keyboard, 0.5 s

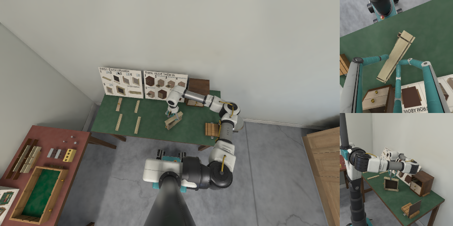R 27 1011 402, 2 100 -5, -57 6 82, 25, tips 0 -32 199, 5 11 196, -5 11 195. Base. Camera 1180, 0 92 40, 100 0 0

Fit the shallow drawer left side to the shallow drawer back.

> z3 thumb 0 -25 6 index 9 15 5 middle -8 14 5
